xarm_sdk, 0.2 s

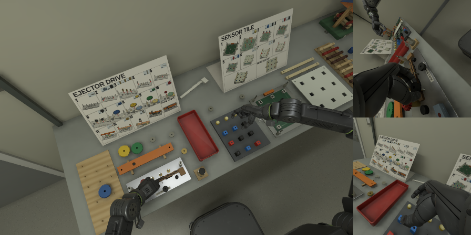R 537 -139 162, -10 49 -87, 98 20 0, 31, tips 13 10 105, 12 70 105, 5 37 62, -8 34 55, -18 33 50. L 461 298 49, 24 5 -97, -21 98 0, 19, tips 13 -24 104, 20 -56 105, 5 -55 105, -8 -33 50, -17 -33 45. Base. Camera 343 233 940, 37 -17 -91, -42 -91 0
right.set_servo_cartesian([536.8, -138.6, 162.0, 179.7, -30.1, 101.6])
right.set_gripper_position(329)
right.move_thumb(12.6, 9.5, 104.5)
right.move_index(12.3, 69.7, 105.4)
right.move_middle(5.1, 37.0, 62.5)
right.move_ring(-8.3, 33.6, 55.5)
right.move_little(-18.1, 32.9, 50.2)
left.set_servo_cartesian([460.8, 298.4, 49.3, -179.7, 14.1, -167.8])
left.set_gripper_position(198)
left.move_thumb(13.1, -23.9, 104.3)
left.move_index(20.1, -55.5, 105.0)
left.move_middle(5.0, -54.9, 104.8)
left.move_ring(-7.8, -33.3, 50.3)
left.move_little(-17.4, -32.6, 45.2)
base.move(0.0, 0.0, 0.0)

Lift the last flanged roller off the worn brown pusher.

right.set_servo_cartesian([536.7, -138.9, 162.0, 179.7, -30.1, 101.6])
right.set_gripper_position(336)
right.move_thumb(12.5, 9.5, 104.5)
right.move_index(12.4, 69.5, 105.4)
right.move_middle(5.1, 37.0, 61.8)
right.move_ring(-8.3, 33.6, 55.4)
right.move_little(-17.8, 32.9, 50.3)
left.set_servo_cartesian([440.3, 297.5, 58.6, -179.7, 14.0, -167.8])
left.set_gripper_position(41)
left.move_thumb(13.7, -31.5, 102.5)
left.move_index(19.5, -52.2, 104.3)
left.move_middle(5.0, -52.1, 103.3)
left.move_ring(-7.9, -33.4, 48.8)
left.move_little(-17.2, -32.6, 44.8)
base.move(0.0, -0.1, 0.0)
